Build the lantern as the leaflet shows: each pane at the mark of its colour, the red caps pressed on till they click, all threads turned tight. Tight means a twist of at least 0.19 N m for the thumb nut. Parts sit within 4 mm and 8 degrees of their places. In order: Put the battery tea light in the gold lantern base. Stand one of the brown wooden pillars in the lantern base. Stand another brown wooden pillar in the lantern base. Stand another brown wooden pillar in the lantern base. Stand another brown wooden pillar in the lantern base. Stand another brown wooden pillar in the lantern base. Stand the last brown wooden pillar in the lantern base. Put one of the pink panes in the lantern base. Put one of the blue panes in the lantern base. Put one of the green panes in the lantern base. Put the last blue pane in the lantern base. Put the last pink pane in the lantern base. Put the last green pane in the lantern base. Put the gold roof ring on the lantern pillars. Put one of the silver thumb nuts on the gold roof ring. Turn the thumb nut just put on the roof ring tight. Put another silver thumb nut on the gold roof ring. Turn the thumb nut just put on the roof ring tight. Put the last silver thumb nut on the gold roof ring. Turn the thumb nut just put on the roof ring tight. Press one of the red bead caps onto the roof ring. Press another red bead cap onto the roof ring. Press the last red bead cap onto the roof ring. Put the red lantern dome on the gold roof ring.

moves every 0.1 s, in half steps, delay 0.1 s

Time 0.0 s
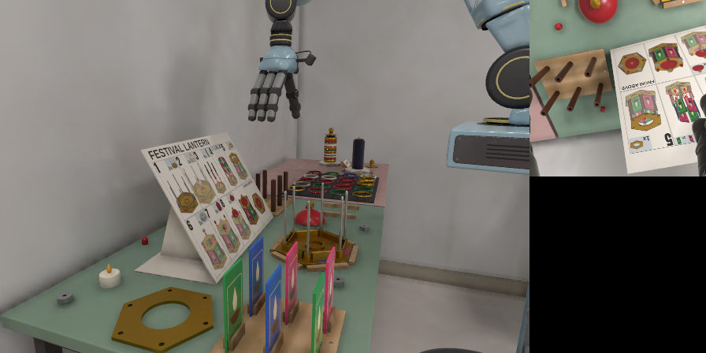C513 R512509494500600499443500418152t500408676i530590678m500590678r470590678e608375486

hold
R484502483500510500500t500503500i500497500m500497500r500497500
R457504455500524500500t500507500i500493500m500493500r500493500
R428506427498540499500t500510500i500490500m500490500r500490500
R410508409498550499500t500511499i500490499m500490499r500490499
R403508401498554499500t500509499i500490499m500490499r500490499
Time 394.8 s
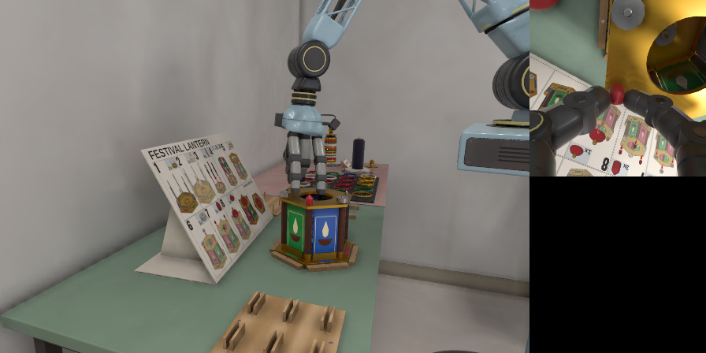C513 R520548457491600498523500403010t500481675i530595676m500515678r470595676e592383471

R502508501
hold
hold
hold
R500502500
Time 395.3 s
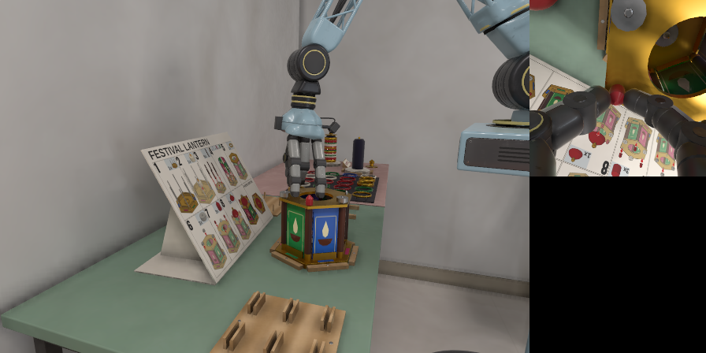C513 R520549457491600498523500403010t500481675i530595676m500515678r470595676e591384471

R500506500
R500508500
R502510501
R502510501
hold
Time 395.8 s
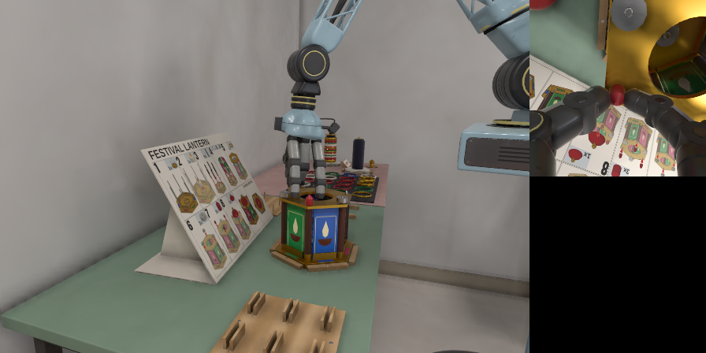C513 R520549457490600498523500403010t500482675i530595676m500515678r470595676e590384471

hold
R502500501t500506498m500492497
R502494501t500500499m500499500
Rt500499500m500501500
R502496501
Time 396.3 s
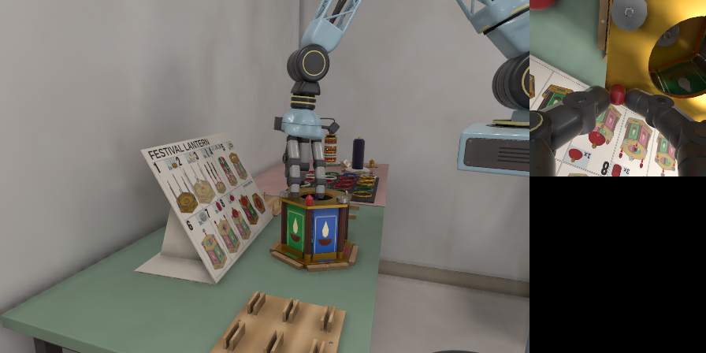C513 R520549457491600498523500403013t500480675i530595676m500517678r470595676e591384471

R502496501t500499500m500500499
R499490502t500499500m500500499
R496466514500508500500t500495500i500502499m500505500r500502499
R488438534500522500500t500491500i500515492m500510500r500515492e540476495
R478424565501542498500i500520489r500520489
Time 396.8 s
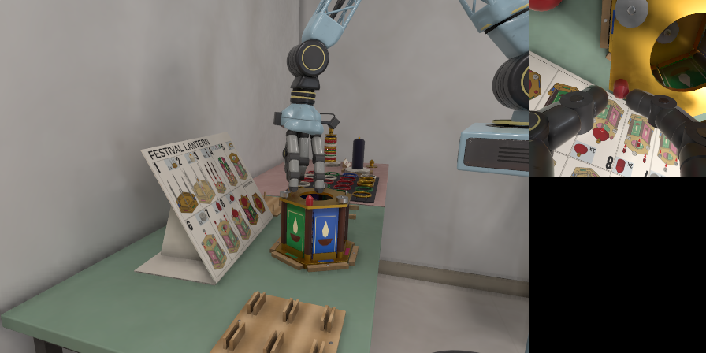C513 R519542460491600498517500401022t500476675i530598675m500521678r470599674e595381471

R467426593500558496500i500520488r500520488
R460432609499570493500i500515489r500515489
R458434617499572493500i500510492r500510492
R454438616498568495500i500507494
R448446615500562496500r500505496
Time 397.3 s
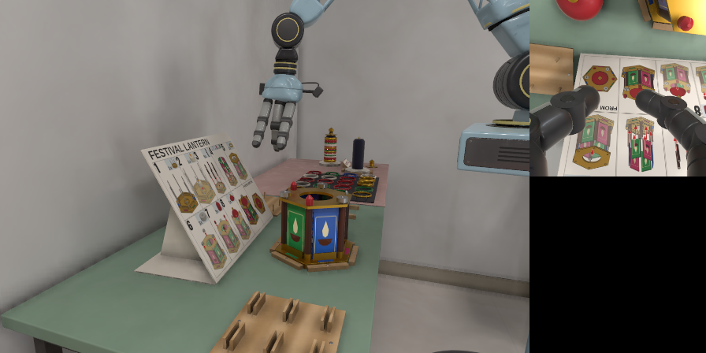C513 R509525486495600501461499408033t500471675i530622659m500527678r470622660e599379473

R438458617498554495500
R430466615498548495500i500501499
R421476611497538496500i500501499r500502498
R413488605497528496500
R410510601497520496500
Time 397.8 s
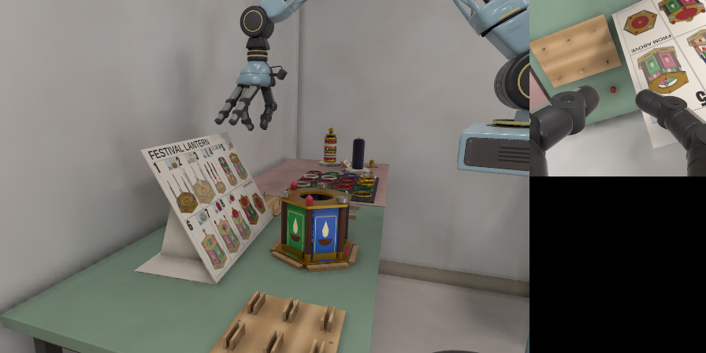C513 R491516514500600499429499430033t500471675i530624657m500527678r470623659e587389483

R410532597497514496500r500503497
R423568579499510497500
R441598560498508499500e424592539
R463624536
R481634517501502503500
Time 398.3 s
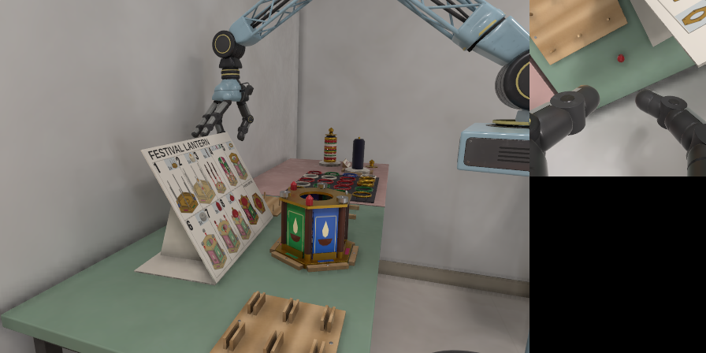C513 R474534532503600496422500437033t500471675i530624657m500527678r470622659e567412495

R494640504
R498638499
R499638497
R498630499503498504500
R497604501505498504500
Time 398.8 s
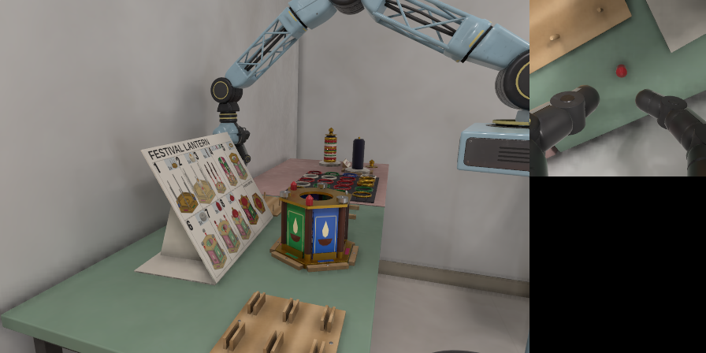C513 R473569533503600497422500438033t500471675i530624657m500527678r470622659e557430501

R494572504506498505500
R495536502
R498514499503500504500
R500500500
hold
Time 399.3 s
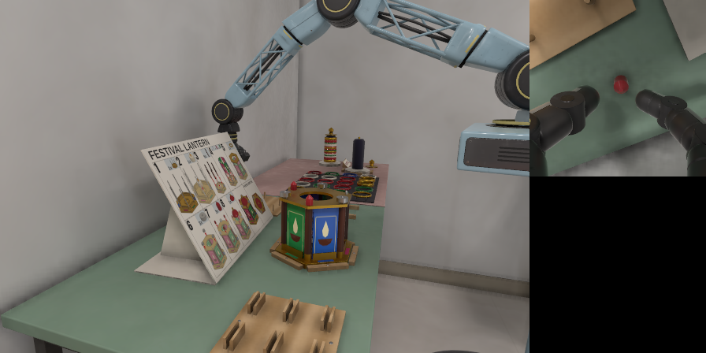C513 R472578534500600500422500437033t500471675i530624657m500527678r470622659e554435501

hold
R500504500t500502500m500497500r500502498
R499506497t500501500
R499510497t500505499i500496504m500492498r500500499
R497512496t500501500i500501500m500499500r500503497
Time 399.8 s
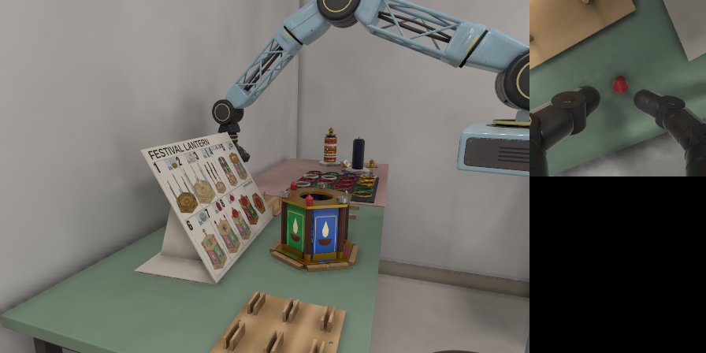C513 R471579533500600500422500437028t500472675i530624657m500524677r470621661e554435501

R499512497t500502500i500499500m500497499
R499512497t500499501i500501499m500502501
R500512500t500500501m500499500
R500512500t500504499i500501499m500493498r500502498
R500512500t500501500i500504496m500502501r500505496
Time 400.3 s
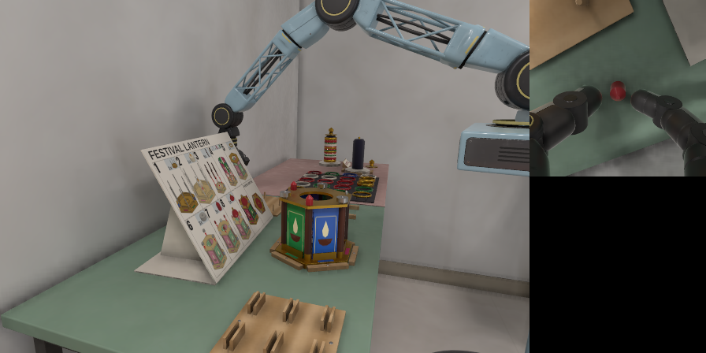C513 R471583533500600500422500437024t500474676i530621660m500521677r470620661e553438501

R500512500
R500512500
R499512502
R500510500
R500500500
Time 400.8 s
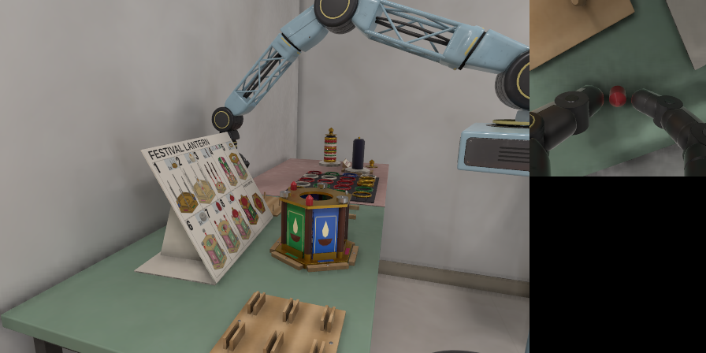C513 R471585533500600500422500437025t500475675i530621660m500523678r470623658e552439501

hold
hold
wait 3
R500498500t500502500i500504496m500497500
Rt500504500m500495500
hold
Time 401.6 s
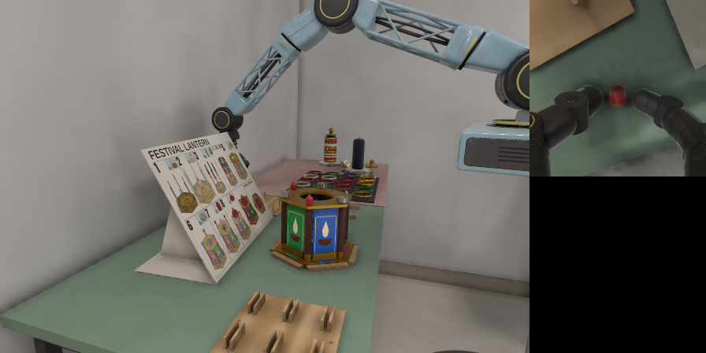C513 R471585533500600500422500437024t500475676i530621660m500522678r470623658e552439501

Rt500504500i500504496m500495500
Rt500504500i500504496m500495500
Rt500504500m500495500
Rt500504500m500495500
Rt500502499i500504496m500496498r500501499
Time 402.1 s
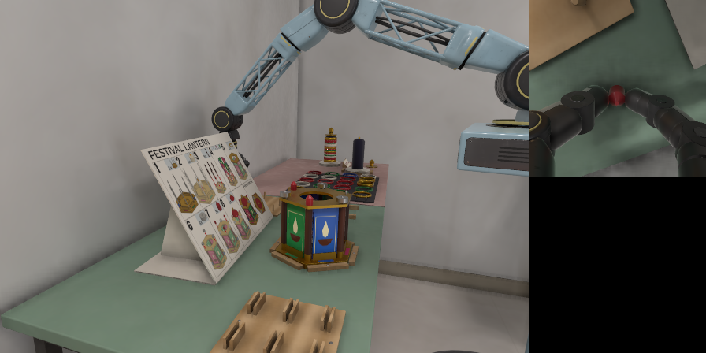C513 R471584533500600500422500437013t500480676i530620661m500516679r470623658e552439501

Rt500506497i500501499m500489495r500498502
R504482497498500499500t500510496i500497502m500483492r500494505
R510450494495500496500i500494504r500491507
R513414491492500494500t500511496i500494504m500484493r500491507
R514392489490500493500i500497502r500492506
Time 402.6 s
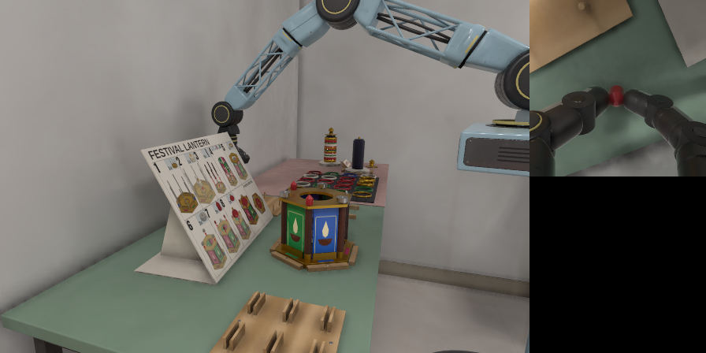C513 R472576532502600497422500437011t500481675i530609670m500515677r470615665e555433501

R508376493492500494500r500492505
R504364495t500510496i500502499r500493504
R502356496r500494503
R501356498r500493504
R504356497i500501499r500492504
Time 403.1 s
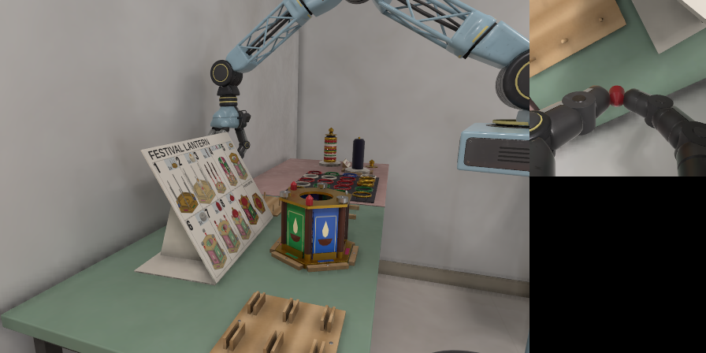C513 R474542531504600494422499437011t500481675i530608670m500515677r470604672e565416498

R507358494499502497500
R523370475500504500500
R546392449500508500500r500496502
R570432422500512500500e567414438
R585478405501516498500
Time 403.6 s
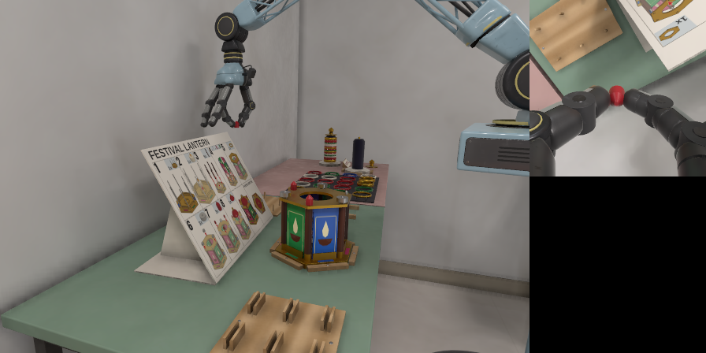C513 R482513522503600494419499441010t500481675i530603673m500515677r470596676e580397489

R591518397503516499500
R592534398502516501500
R593538400500516500500
R592540398500516500500
R590542399502516501500
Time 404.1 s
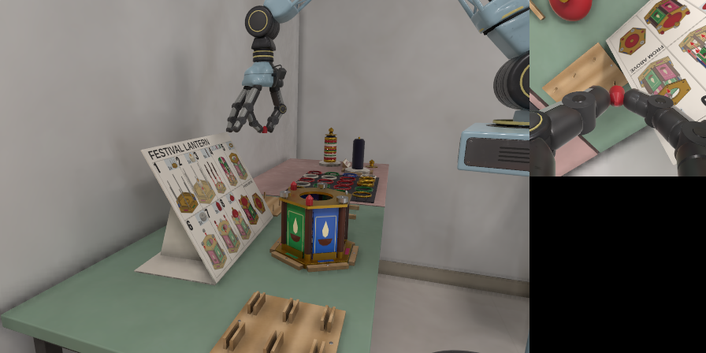C513 R505520496501600496411499453010t500481675i530603673m500515677r470595676e595382474

R591542397502516501500
R591540397501516498500
R590542399501514498500
R590542399502514501500
R592542398502516501500
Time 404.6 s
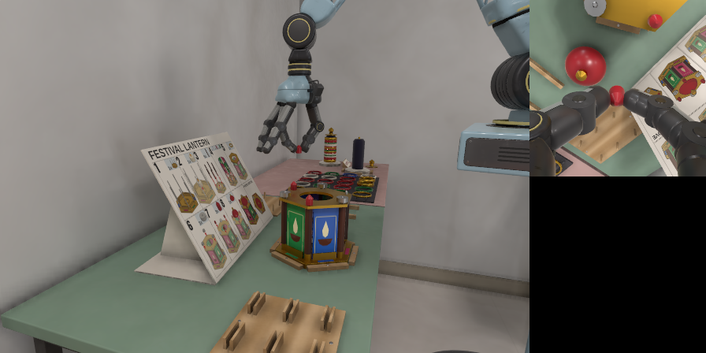C513 R529531471500600498406500466010t500481675i530603673m500515677r470595676e605375463

R590542399500516500500
R585544403501514498500
R573544420500512500500
R551542442500508500500
R528532469500504500500
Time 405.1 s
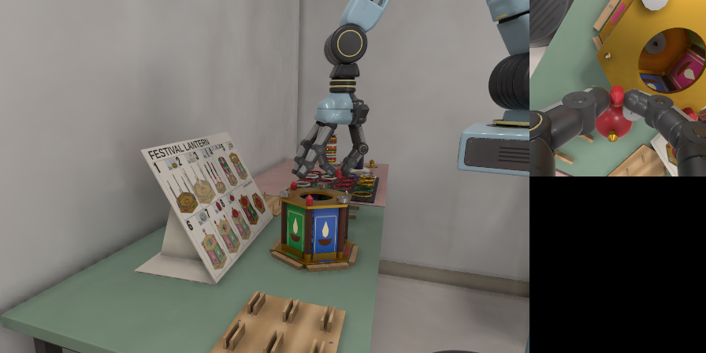C513 R548542449499600500403499478010t500481675i530603673m500515677r470595676e608374453

R510518489
R504504497
hold
hold
R500500500
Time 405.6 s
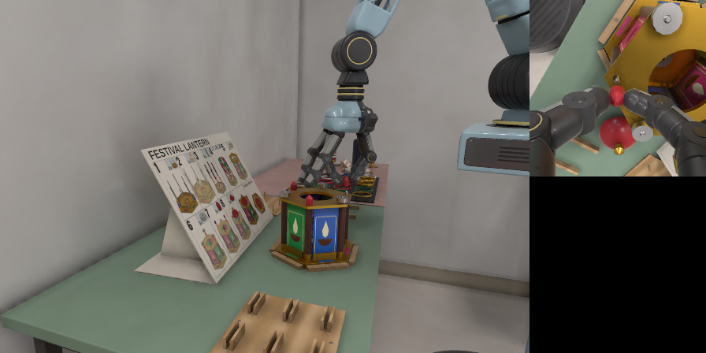C513 R550545447500600500402500478010t500481675i530603673m500515677r470595676e607374452

R502504496
R503506495
R502508492
R502508492
R503510495
R501512498
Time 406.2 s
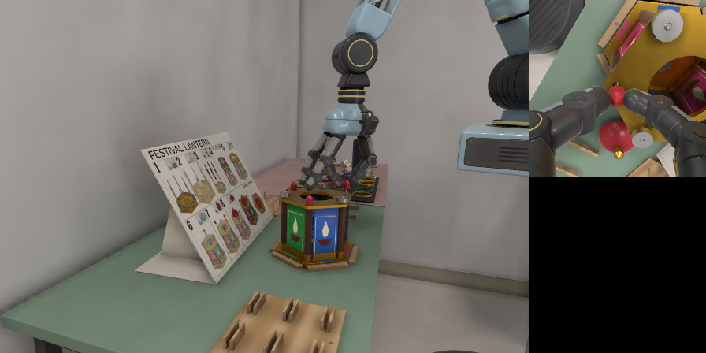C513 R550546446500600500402500478010t500481675i530603673m500515677r470595676e605375451

R500512500
R500512500
R500510500
hold
hold
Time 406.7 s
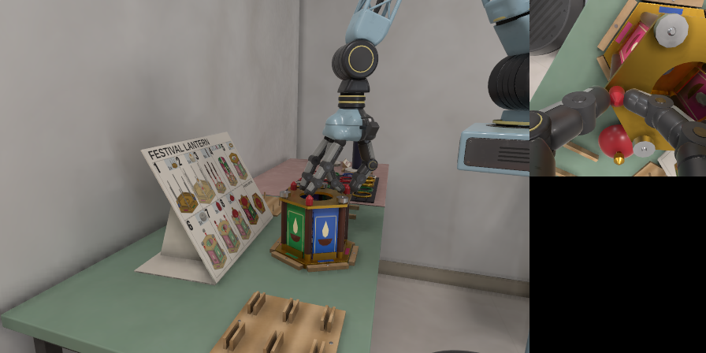C513 R550549446500600500402500478010t500481675i530603673m500515677r470595676e602376451

hold
R500504500
R500506500
R500508500
R500510500
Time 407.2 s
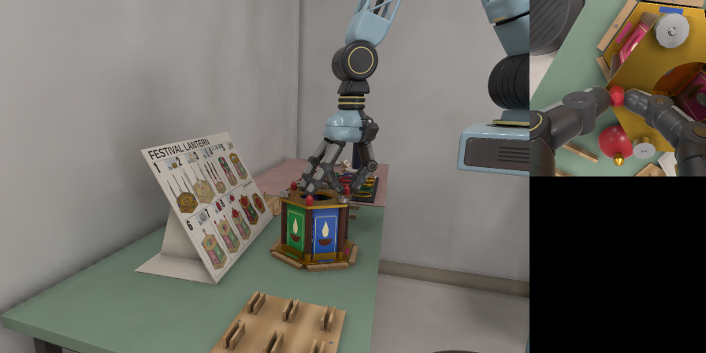C513 R550549446500600500402500478010t500481675i530603673m500515677r470595676e602376451

R500510500
hold
hold
R500502500t500505499i500503498m500492498
R500496500t500500501i500501500m500499500
R500494500t500499500m500501500
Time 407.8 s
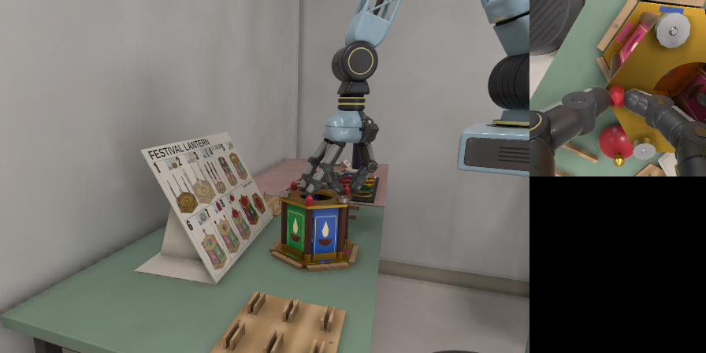C513 R550549446500600500402500478012t500480675i530603674m500515678r470595676e602376451

hold
R500496500t500499499i500501500m500500499
R499492502m500501499r500502499
R498470514t500495500i500503498m500506500r500505497
R493450534500502500500t500491500i500509494m500511500r500517491
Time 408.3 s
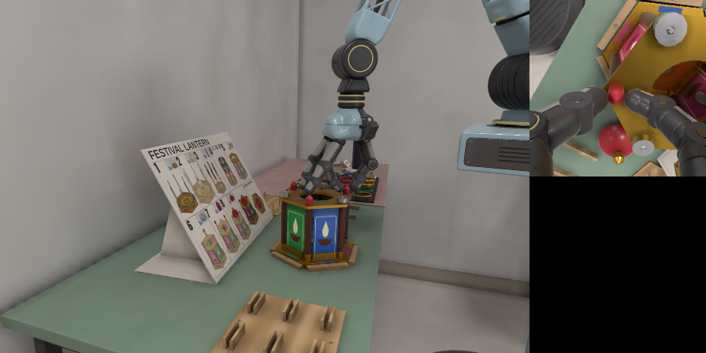C513 R550547447500600500402500478017t500478675i530603673m500518677r470597675e605375452

R480448570t500490501i500516489m500511501r500519489
R472466602i500513491r500518488e512496535
R465498621i500507495r500511491
R465524621i500505496r500510492
R469552613i500506495m500501500
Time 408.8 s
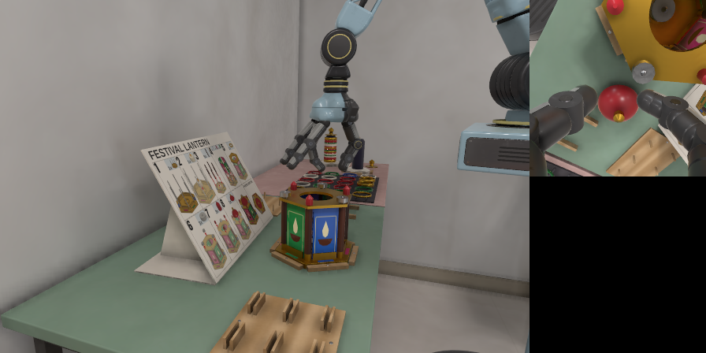C513 R543541471500600499402500479036t500469676i530617664m500528678r470620661e605375462

R471572604
R474584592502502501500i500505495r500501499
R476584579502502501500
R485572555i500503497
R492556532i500505496r500502498
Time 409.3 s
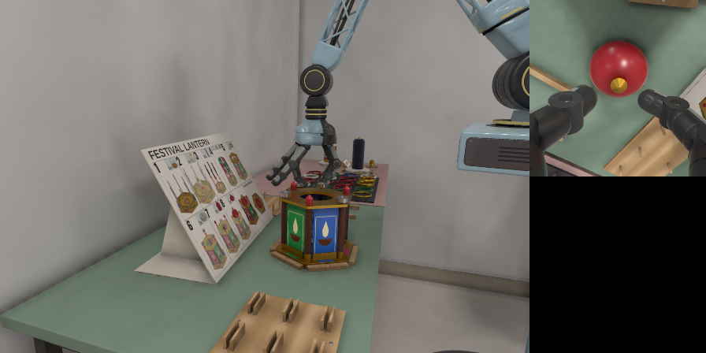C513 R536561492501600499402500480037t500469676i530620661m500529678r470623659e586388477

R497532512
hold
Ri500501499
hold
hold
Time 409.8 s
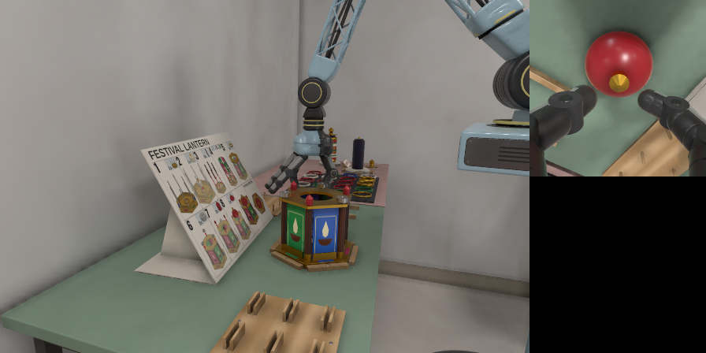C513 R536565494500600500402500480037t500469676i530625657m500529678r470623659e583391479

R499526497t500503500m500497500r500502498
R498550495t500505500m500495500
R497552496
R498532499t500505500m500496500
R502512501t500505500m500496500
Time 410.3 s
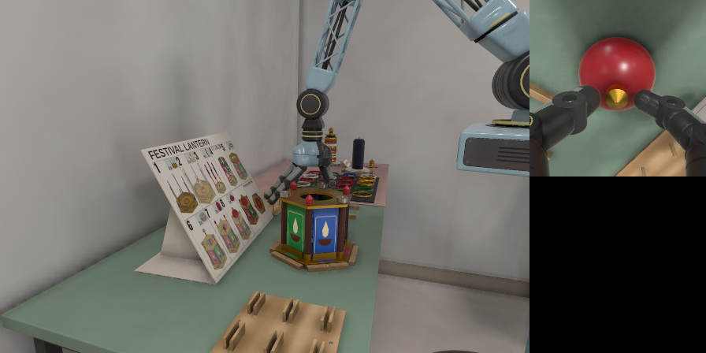C513 R536573493500600500402500480028t500473676i530625657m500524678r470622660e577396480

Rt500505500m500496500
Rt500505500m500496500
Rt500505500m500496500
Rt500499500m500495500
Rt500504499i500498501m500493498r500502498
Rt500509496i500495505m500486494r500498501
Rt500514494i500493506m500481491r500494505
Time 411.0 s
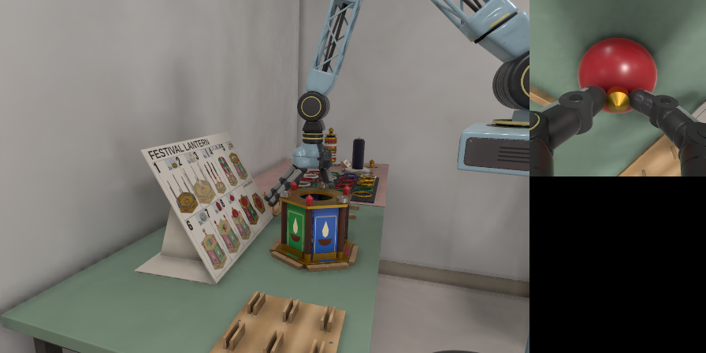C513 R536574493500600500402500480018t500478676i530623658m500519678r470621660e576397481

Ri500492506m500482492r500492506
Rt500514495i500492506m500481492r500494504
Ri500492506r500496503
R498480495i500492505r500499501
R493444486i500492505
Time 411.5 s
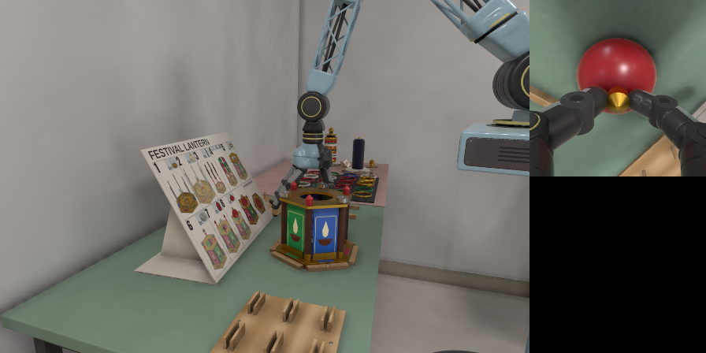C513 R536574493500600500402500480016t500479675i530612667m500519677r470607671e577396480

R485406471i500492505
R479384455i500492505
R474378443i500492504
R470376437
R471380431
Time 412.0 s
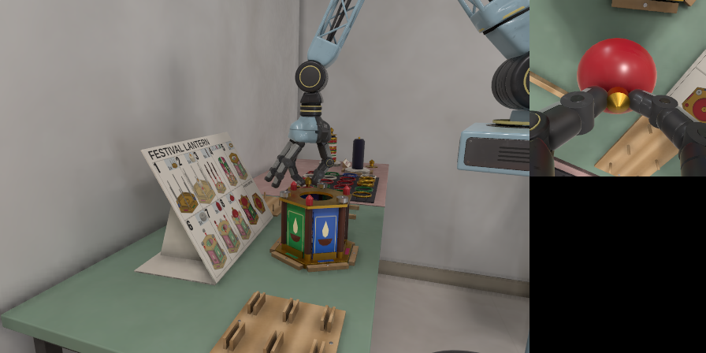C513 R531549483499600500402499480016t500479675i530599674m500519677r470609670e595381467

R472384423i500496501r500499500
R483404406
R496434387
R511478377r500495503
R525520377498502499500r500493504
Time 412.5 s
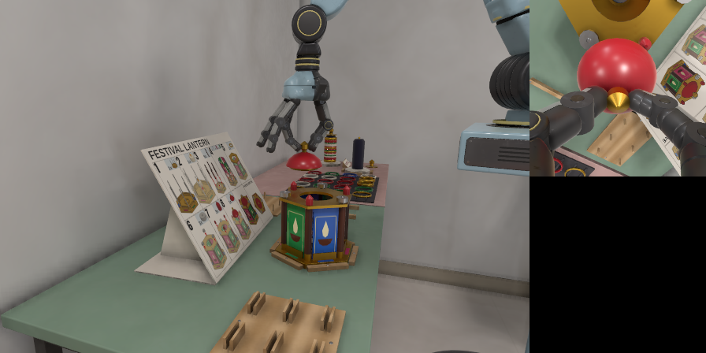C513 R527525460499600500402500480016t500479675i530594676m500519677r470607670e609373456

R526548402
R519556440
R507542475r500497501e471514482
R503522493e485508489
Rr500497501e497502496
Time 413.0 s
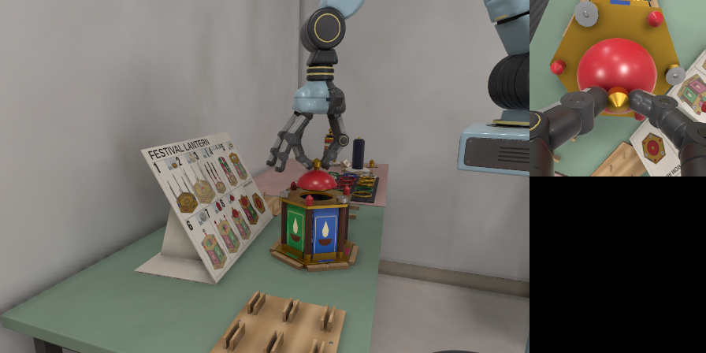C513 R532536443500600500402500481016t500479675i530594676m500519677r470599675e604376450

Rr500496501
hold
hold
R499504502
R499508502
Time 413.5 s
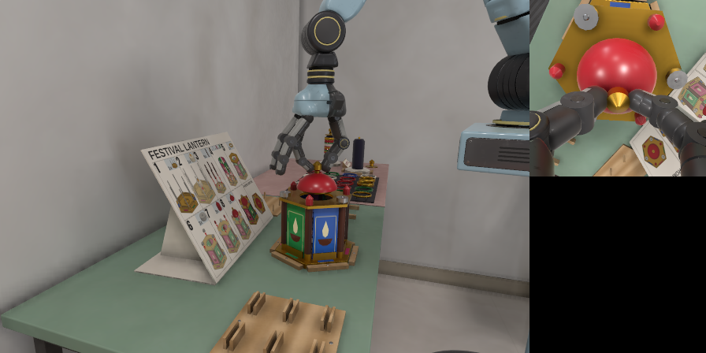C513 R532536442500600500402500481016t500479675i530594676m500519677r470594676e604376450

R499512502
R499512502
R499512502
R499512502
R500510500
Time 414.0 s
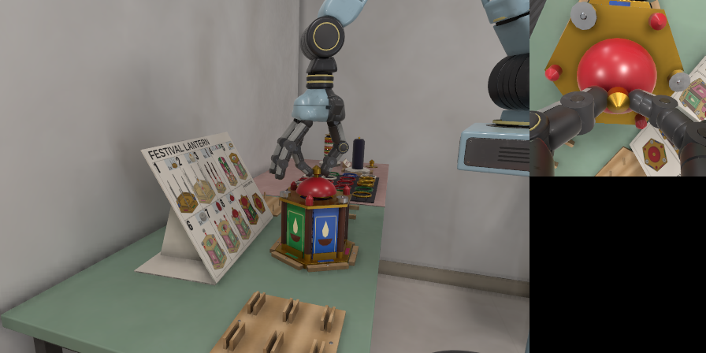C513 R532539443500600499402500481016t500479675i530594676m500519677r470594676e601377450

R502510501
hold
R500502500
hold
hold
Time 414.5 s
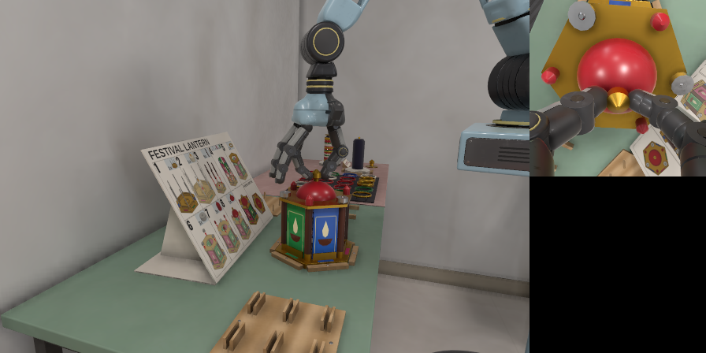C513 R532541443500600499402500481016t500479675i530594676m500519677r470594676e600378450

hold
R502502501t500507498m500489496
Rt500501500m500499500
Rt500499500m500501500
R500500500
Rt500499500m500500499
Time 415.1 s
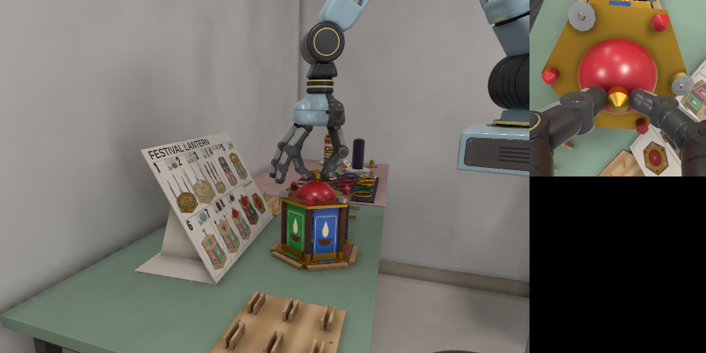C513 R532541443500600499402500481020t500477676i530594676m500521678r470594676e600378450

R500492500t500499500m500501500
R502464501t500495500i500504498m500504500r500504498
R506430501t500490499i500514493m500509500r500517491
R522406501t500488500i500522487m500511500r500520489
R536400504t500488500i500520488m500512500r500516490
R536416504t500488500m500512500r500515490
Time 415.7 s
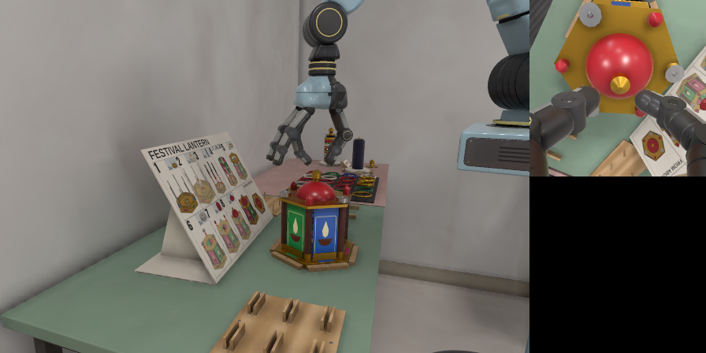C513 R534526443499600499402499481039t500468676i530610667m500530678r470611667e616371451

R530440503501500498500t500491500i500508494
R515470501i500507495r500508494
R504490500i500506495
Rr500502498
hold
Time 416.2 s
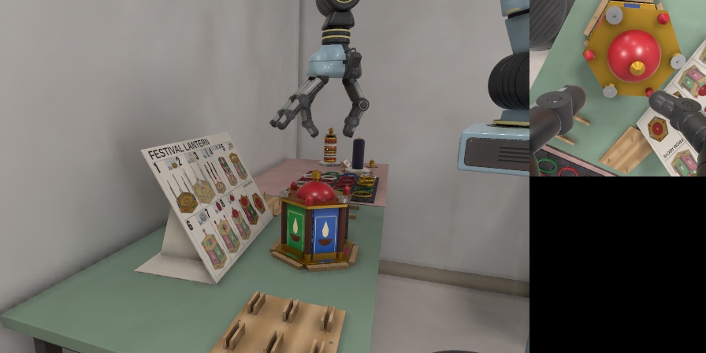C513 R539516443500600500402500481059t500458676i530624658m500540678r470624658e625368452

hold
hold
hold
hold
hold
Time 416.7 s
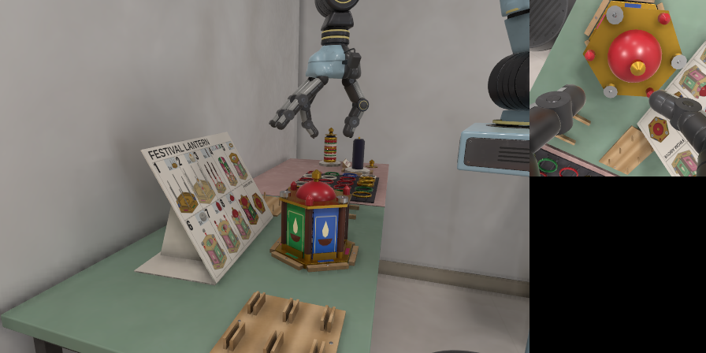C513 R539516443500600500402500481059t500458676i530624657m500540678r470625657e624368452

hold
hold
hold
hold
hold
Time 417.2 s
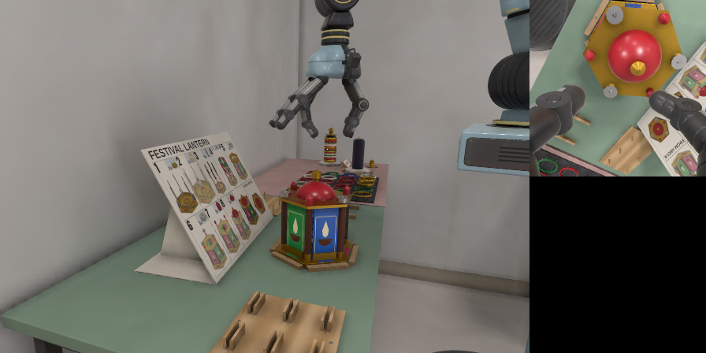C513 R539516443500600500402500481059t500458676i530624657m500540678r470625657e624368452

done
